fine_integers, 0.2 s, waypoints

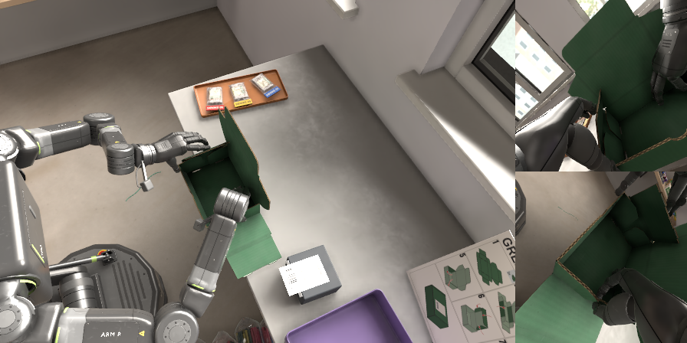R 628 -102 789, 29 -29 -91, 4 96 -29, 38, tips 19 44 123, 22 56 122, 3 138 115, -16 133 108, -28 100 105. L 546 113 856, 45 7 -89, -88 -10 -46, 96, tips 14 14 122, 20 -107 124, 4 -107 126, -13 -107 122, -28 -104 102. Base. Camera 480 -508 1817, 21 45 -87, 92 -40 1
62762,-10225,78918,-22,28121,-4238,3802,1947,4382,12275,2158,5612,12166,315,13756,11527,-1555,13343,10806,-2825,10012,10464,54557,11288,85644,-20484,18263,-4193,9600,1429,1370,12244,2009,-10677,12374,446,-10685,12553,-1252,-10651,12189,-2845,-10439,10220,0,0,0

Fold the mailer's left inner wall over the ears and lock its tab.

62721,-10384,77643,-71,28212,-4668,2314,2184,6480,11266,2084,4506,11708,487,13592,11641,-1549,13357,10796,-2818,10034,10464,56602,9999,84011,-19614,20693,-620,9600,1433,1176,12289,2297,-10689,12401,389,-10655,12537,-1248,-10649,12192,-2833,-10412,10279,-5,-20,-13
